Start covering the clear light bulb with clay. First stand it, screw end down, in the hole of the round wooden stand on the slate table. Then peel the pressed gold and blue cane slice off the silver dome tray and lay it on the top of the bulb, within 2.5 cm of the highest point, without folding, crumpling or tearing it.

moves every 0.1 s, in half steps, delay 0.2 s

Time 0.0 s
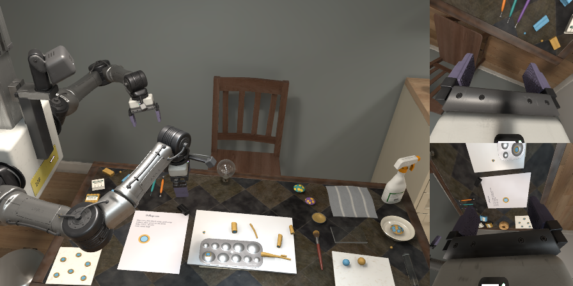C537 R478717485511599511499511401094e422698422 L433738600520596483402518490094e374717669

hold
B500505500
B500518500
B501533500
B501541500
B501536500
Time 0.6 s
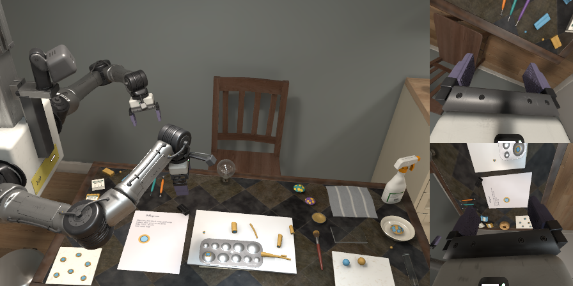C537 R478717489511599511499511401094e422698425 L433739603520596483402518490094e374717672

B501521500
hold
hold
hold
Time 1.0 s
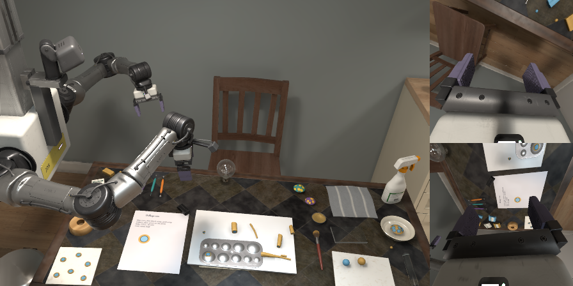C537 R480717504511599511499511401094e423698440 L435738619520597483402518490094e376717686

hold
hold
hold
hold
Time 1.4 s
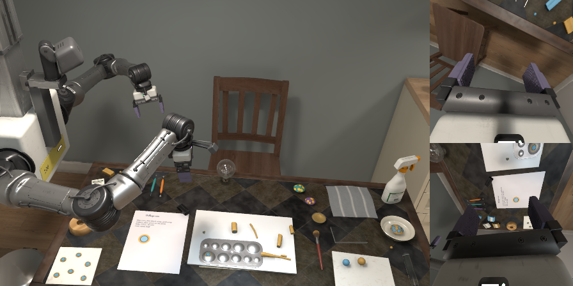C537 R480717502511599511499511401094e423698439 L435738617520596483402518490094e376717685

hold
hold
L510504495498498500500
L523508488496496500500
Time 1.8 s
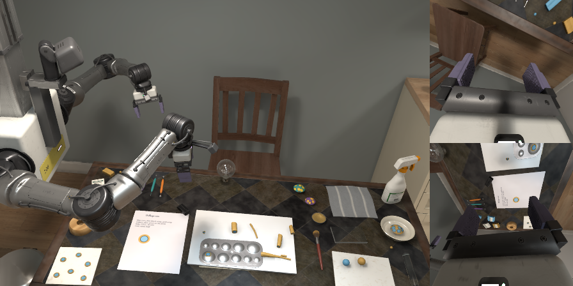C537 R480717502511599511499511401094e423698439 L435738617520596483402518490094e376717685

L544516480494492497500
L563522471492488495500
L581530463490486495500
L594534458488484495500
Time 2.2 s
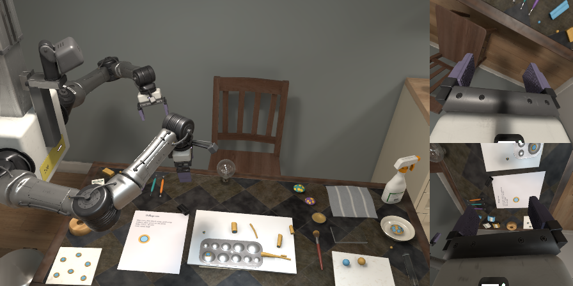C537 R480717502511599511499511401094e423698439 L442741614522596481403519485094e380719684

L598534454487482493500
L598534454487482493500
L598536456486482495500
L600536456486482495500
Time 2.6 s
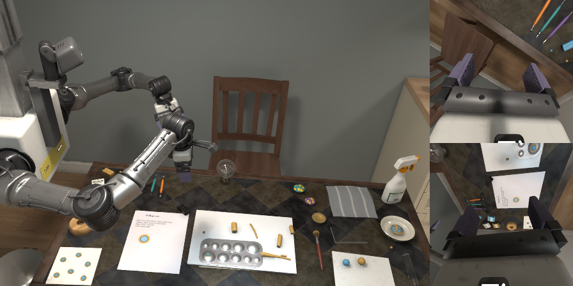C537 R480717502511599511499511401094e423698439 L462748605528593475407521471094e395728676

L600534456487482493500
L600534456489482493500
L598534456489482493500
L596532456487482493500
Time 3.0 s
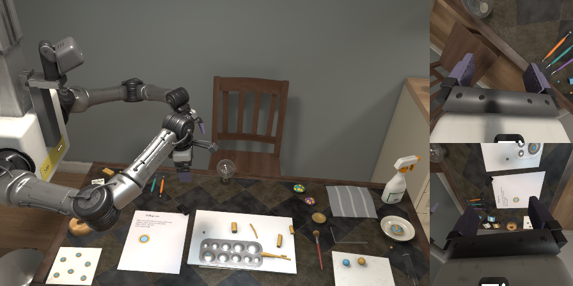C537 R480717502511599511499511401094e423698439 L483755595535589470412520457094e408737664

L588530461489484493500
L575526468491486493500
L552518478492490495500
L531510489496494498500
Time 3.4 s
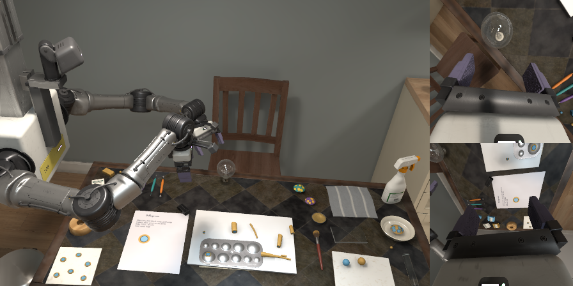C537 R480717502511599511499511401094e423698439 L502762586542585468419519445094e419742650

L514504495
hold
hold
L500498502
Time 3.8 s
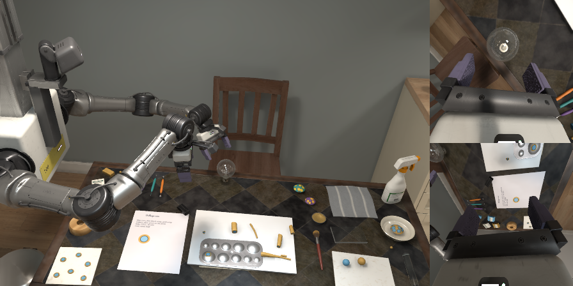C537 R480717502511599511499511401094e423698439 L508765584544583467421519442094e422744644

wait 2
L504506496
L511516493
L517532483498500498500
L522544476
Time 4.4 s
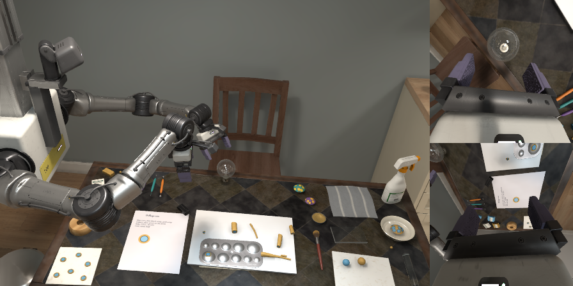C537 R480717502511599511499511401094e423698439 L509765584545583467421519442094e422744644

L524552476
L524548478500498500500
L524542482
L519536484
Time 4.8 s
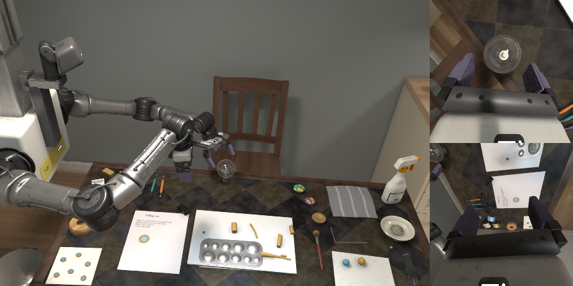C537 R480717502511599511499511401094e423698439 L513773579545583466421519441094e424747638

L515528487
L511520493
L504510496
hold
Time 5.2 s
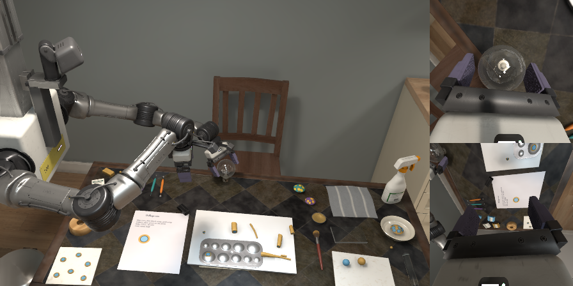C537 R480717502511599511499511401094e423698439 L518781576545583467422519441094e426750632

hold
L500500502500500500495
hold
hold
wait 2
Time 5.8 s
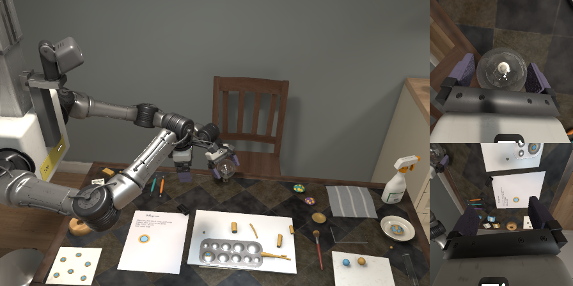C537 R480717502511599511499511401094e423698439 L518783576546583467422519441094e426750632

hold
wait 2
L500500500500500500495
hold
L500500500500500500495
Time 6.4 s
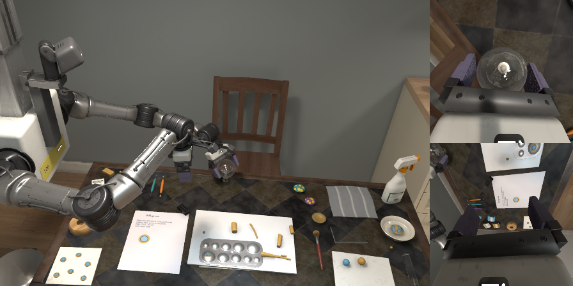C537 R480717502511599511499511401094e423698439 L518783576546583467422519441085e426750632

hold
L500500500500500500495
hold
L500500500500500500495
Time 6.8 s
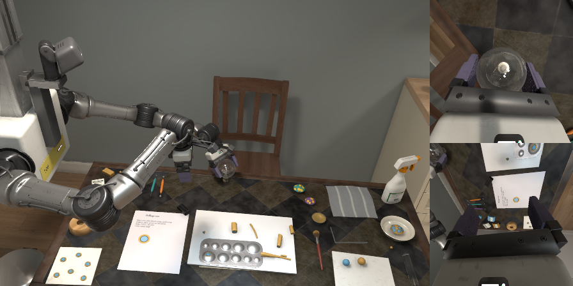C537 R480717502511599511499511401094e423698439 L518783576546583467422519441080e426750632

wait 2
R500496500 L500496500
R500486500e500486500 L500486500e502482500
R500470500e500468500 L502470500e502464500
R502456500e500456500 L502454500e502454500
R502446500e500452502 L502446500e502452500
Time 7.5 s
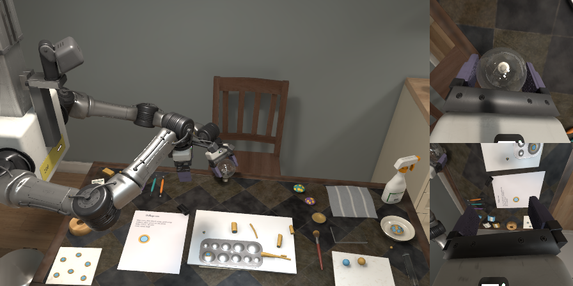C537 R480716502511599511499511401094e423697439 L518782575545583467422519441079e426749632

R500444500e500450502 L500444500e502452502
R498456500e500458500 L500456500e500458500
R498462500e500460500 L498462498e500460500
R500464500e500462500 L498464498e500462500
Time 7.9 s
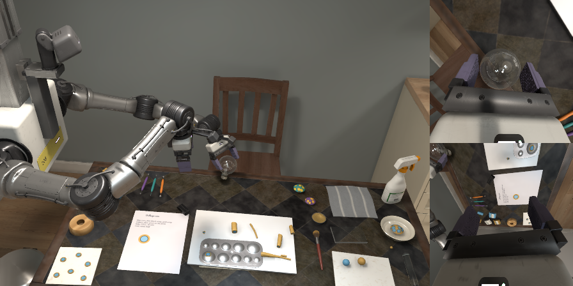C537 R480705502512599511499511401094e423687440 L518770576546583467422519441080e427738632

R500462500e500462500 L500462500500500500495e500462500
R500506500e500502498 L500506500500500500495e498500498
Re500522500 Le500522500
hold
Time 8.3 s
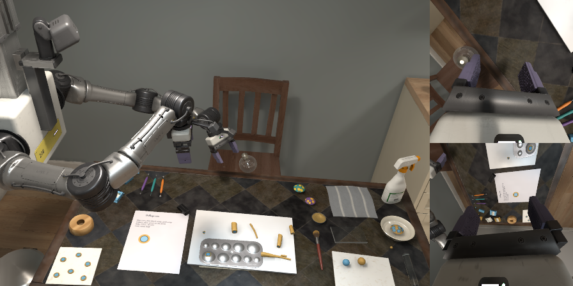C537 R480697502511599511499511401094e423679440 L518762575546583467422519441074e427730632

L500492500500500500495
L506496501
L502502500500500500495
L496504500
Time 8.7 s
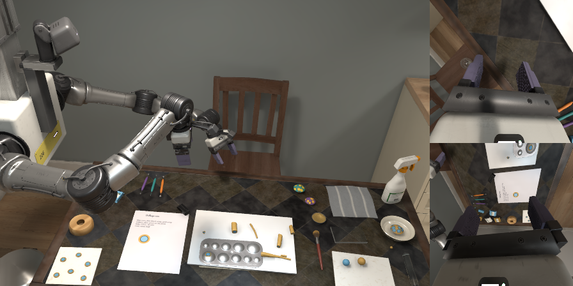C537 R480699502511599511499511401094e423681440 L518765575546583467422519441064e427733632

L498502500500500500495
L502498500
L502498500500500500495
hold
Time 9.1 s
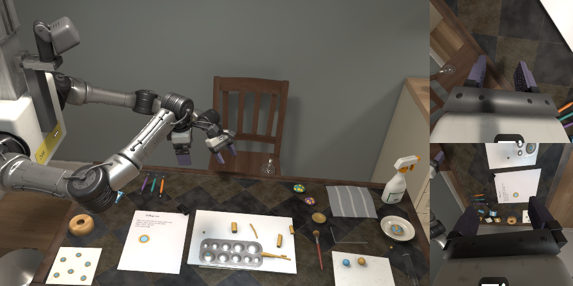C537 R480699502511599511499511401094e423681440 L518765575545583467422519441054e427733632

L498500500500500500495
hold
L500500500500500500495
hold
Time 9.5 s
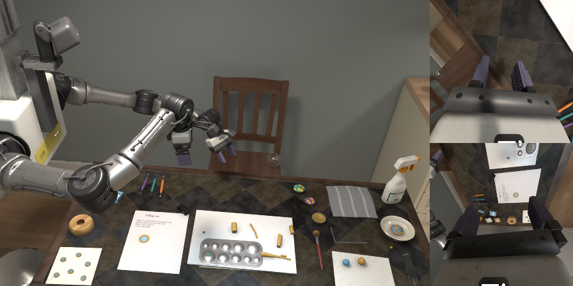C537 R480699502511599511499511401094e423681440 L518765575545583467422519441044e427733632

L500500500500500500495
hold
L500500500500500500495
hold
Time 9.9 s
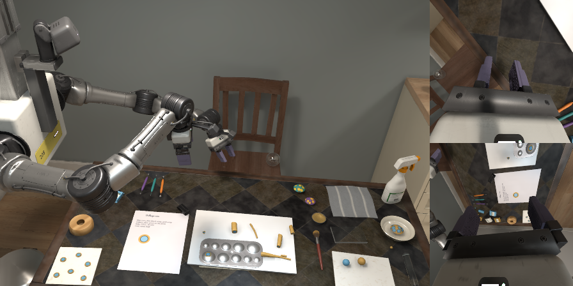C537 R480699502511599511499511401094e423681440 L518765575545583467422519441034e427733632

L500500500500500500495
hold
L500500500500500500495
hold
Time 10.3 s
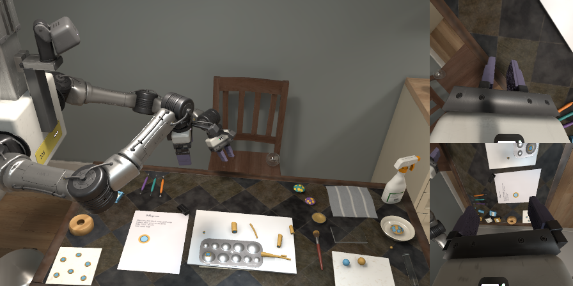C537 R480699502511599511499511401094e423681440 L518765575545583467422519441024e427733632

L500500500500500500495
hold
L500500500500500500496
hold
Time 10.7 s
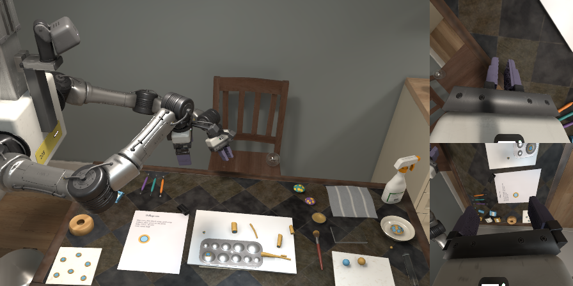C537 R480699502511599511499511401094e423681440 L518765575546583467422519441014e427733632

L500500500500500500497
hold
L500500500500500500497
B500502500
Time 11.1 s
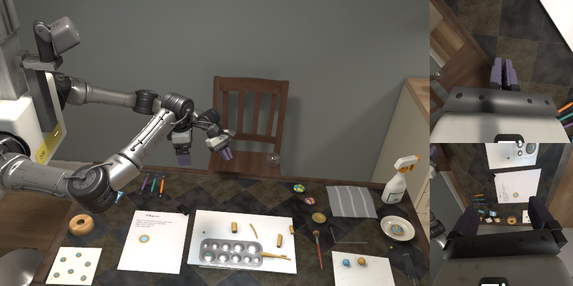C537 R480699502511599511499511401094e423681440 L518765575546583467422519441004e427733632

B500510500
B500520500
B500531500
B501541500
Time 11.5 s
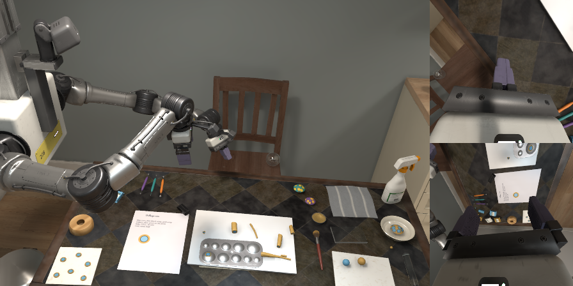C537 R480699503511599511499511401094e423681441 L518765576545583467422519441000e427733633

B501549500
B501556500
B502561500
B502565499
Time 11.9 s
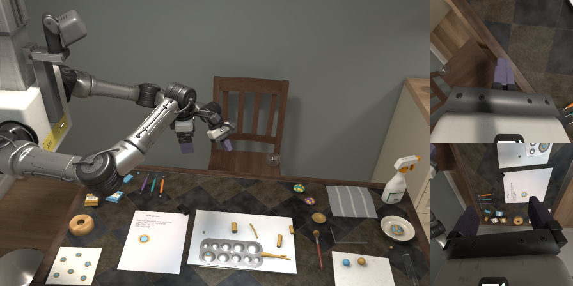C537 R481699520512599511499511401094e425681457 L520765593546583467422519441000e428733650

B501567499
B501568500
B501566500
B501563500
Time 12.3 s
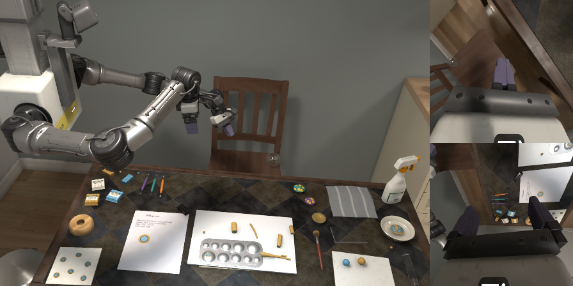C537 R484699547512599511499511401094e427681485 L523765620546583467422519441000e431733677

B501558500
B501551500
B501543500
B501535500
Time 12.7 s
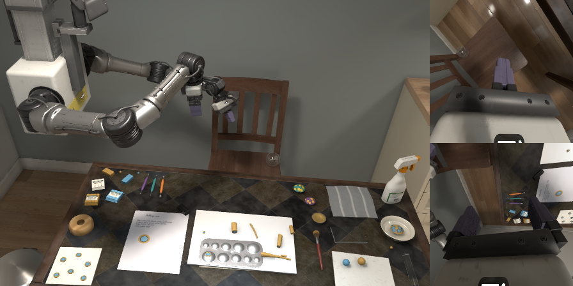C537 R487699575511599511499511401094e430681512 L525765648545583467422519441000e434733705

B500525500
B500514500
B501504498
B500500492
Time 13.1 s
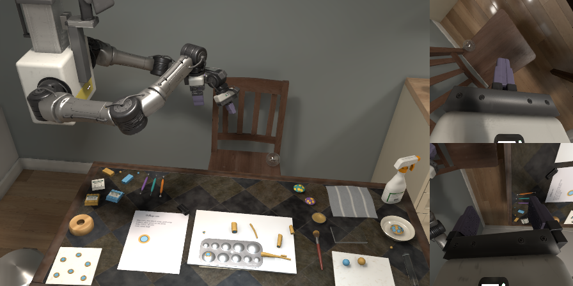C537 R488699591512599511499511401094e431681528 L527765664546583467422519441000e435733720

B499499482
B500500471
B501500461
B500501452
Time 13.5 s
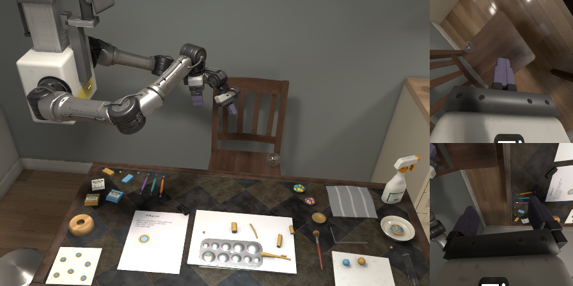C537 R487699588512599511496511401094e429681527 L528765660545583465420519443000e438733719

B499501444
B500500436
B501500430
B500500425
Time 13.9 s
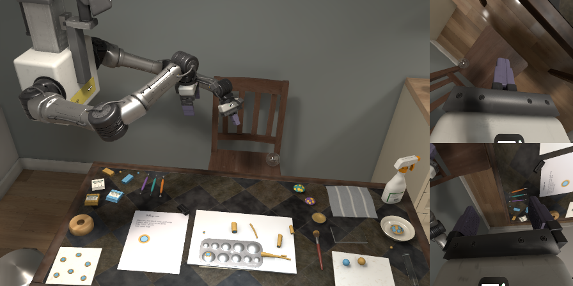C537 R480699568513599509482511402094e414681516 L530765634539583460413519455000e449733705

B499500423
B500500421
B500500420
B500500421
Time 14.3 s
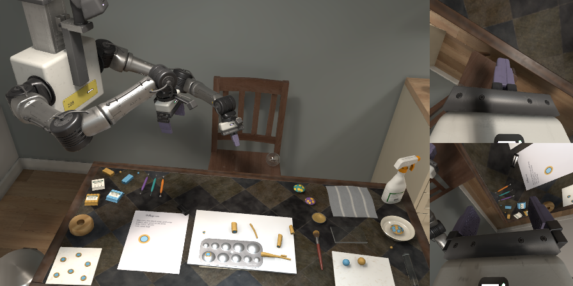C537 R464699539515599506461511408094e388681503 L527765592530583452405519475000e464733679

B500500423
B500500427
B500500432
B500500439
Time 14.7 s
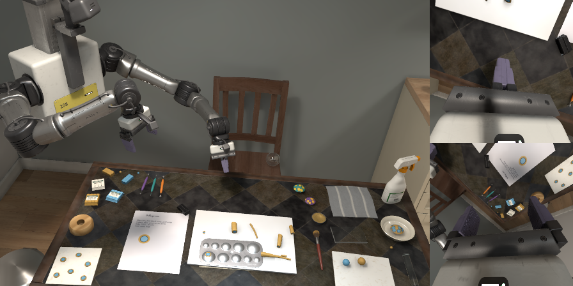C537 R439699513516599502441511420094e357681495 L514765550517583447402519498000e473733649

B500500447
B500500456
B500500465
B500500475
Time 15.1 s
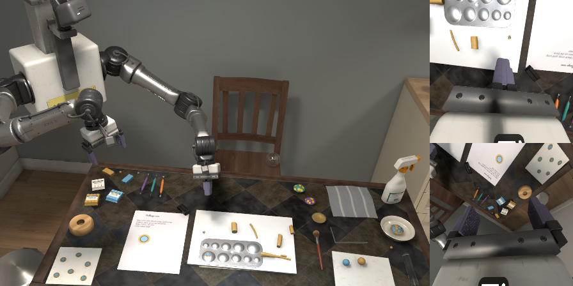C537 R416699497516599499427511433094e332681495 L496765519507583444403519516000e474733624

B500500486
hold
hold
R500490500 L505500510500496500540 B500500500
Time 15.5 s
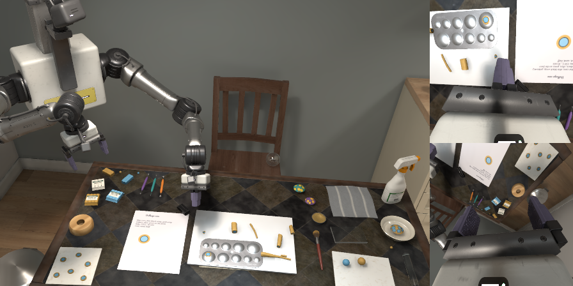C537 R405699491516599498422511439094e321681496 L486765507503583444405519524000e474733614

R500478500 L510500521498492500540
R500464500 L523500540496484498540
R500456500 L537498561496478498540
R500450500 L545498580494470497540
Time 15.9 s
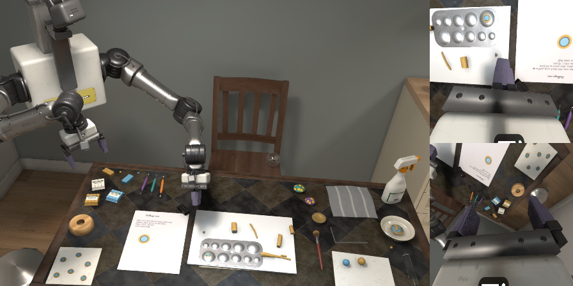C537 R405697491516599498422511439094e322680497 L487765509504582443404519521000e475733616

R500450502e505458510 L551498591492466497540
R500450502e501450514 L552500595492464497540
R500450500e503454514 L554498597494464497540
R500450498e505456516 L554500597494464497540
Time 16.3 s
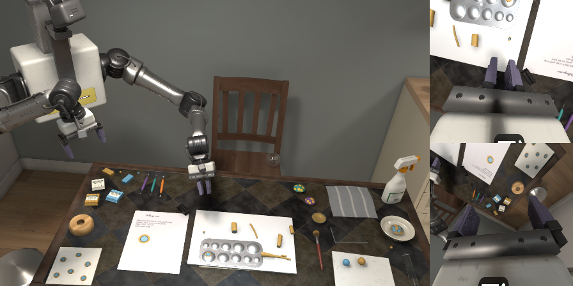C537 R405687491516599498422511439094e323674498 L497765525518580442402522500023e480735633

R500448500e502452518 L554498597494464497540
R500448500e506458519 L552500597494464497540
R500450500 L552498597492464497535
R502462500 L554498597492464495500
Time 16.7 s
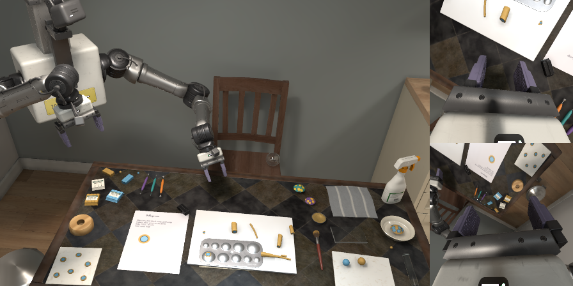C537 R405676491516599498422511439094e324663502 L508764546535576446407523473059e483734652

R500474500e503478510 L554498599494464496500
R500488500 L552498597494464497500
L552498599492464497500
R500500500 L552498599492464497500
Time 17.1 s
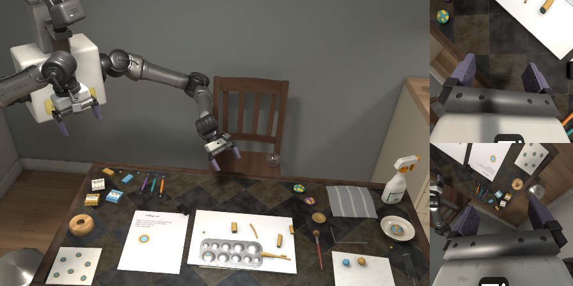C537 R405667491516599498422511439094e326658505 L519764567551572453418524448094e483729670

L552498599494464497500
L552500599494464497500
L552498599494464496500
L550498599494464496500
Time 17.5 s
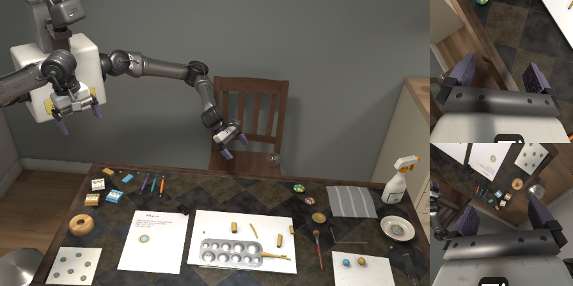C537 R405667491516599498422511439094e326657505 L531763589563569465436521426094e481722684

L550498599494464497500
L550498601492464497500
L550498601492464497500
L550498601494464497500
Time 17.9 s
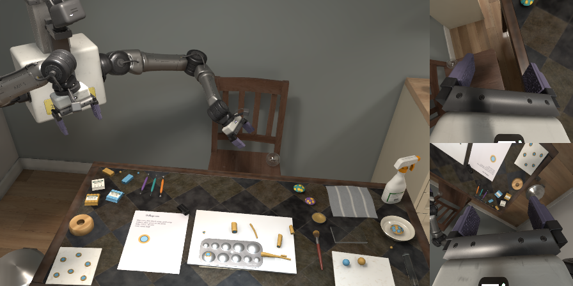C537 R405667491516599498422511439094e326657505 L541763610572566480458519411094e479712693

L550498601494464497500
L550498601494464496500
L550498601494464496500
L548500600492464497500
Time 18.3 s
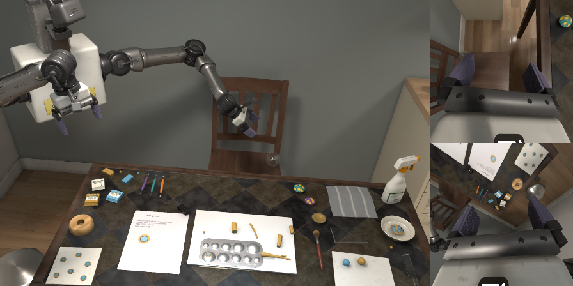C537 R405667491516599498422511439094e326657505 L552763632577564496484514402094e478702699

L548500600492464497500
L548498600494464497500
L546498600494464497500
L546498598494464497500
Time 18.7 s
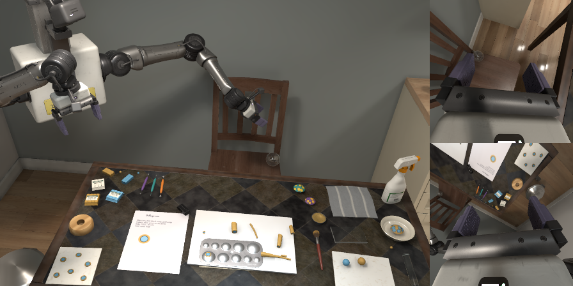C537 R405667491516599498422511439094e326657505 L563762654577562514511509401094e477697700

L544500598494464497500
L539500588494468497500
L532498573494474497500
L524498550496482498500
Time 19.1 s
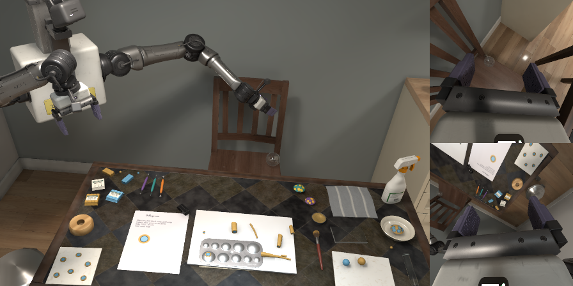C537 R405667491516599498422511439094e326657505 L573762675572562531537504407094e477698700

L514500529498488498500
L505500512
hold
hold
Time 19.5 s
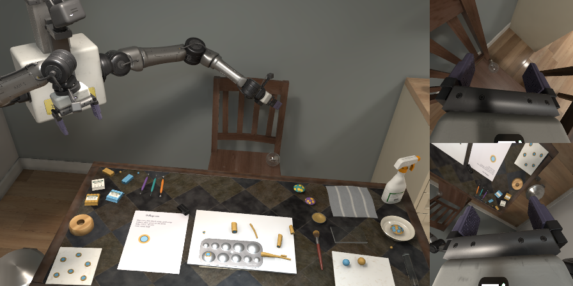C537 R405667491516599498422511439094e326657505 L578762687568562540551500414094e478702699

R500502500 L500502500
R500506500e500506500 L500508500e500508498
R500514500e500514502 L500514500e500516500
R500522500e500522502 L500522500e500522500
R500526500e500528500 L500528500e500528500
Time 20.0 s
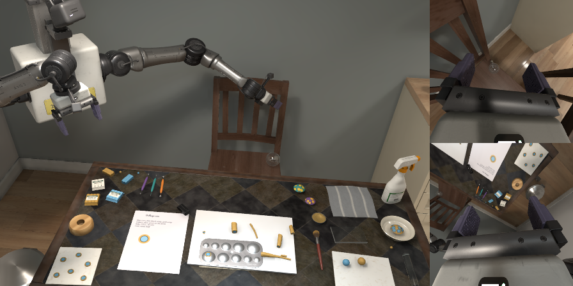C537 R405667491516599498422511439094e326657505 L579762688568562540551500414094e478703699

R500534500e500534500 L500532498e500534498
R500542500e498540500 L500542500e500540500
R500548500e498546498 L500546500e500544498
R500548500e498546496 L500550500e500546498
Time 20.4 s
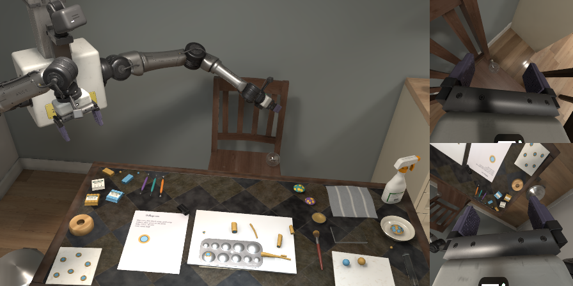C537 R405673491516599498422511439094e325663505 L579769688568562540551500414094e478709699

R500544500e498542498 L500544500e500542498
R500538500e498538500 L500538500e500538500
R500538500e500538500 L500536500e500538500
R500540500e500540500 L500540500e500540500
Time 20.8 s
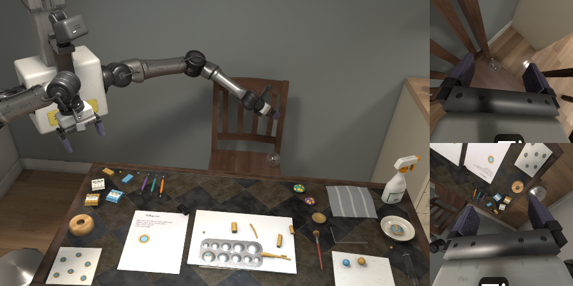C537 R405684491516599498422511439094e325673505 L579779688568562540551500414094e478718698

R500540500e500540500 L500542500e500540500
R500538500e500538500 L500538500e500538500
R500536500e500536500 L500536500e500536500
R500538500e500538500 L500536500e500536500
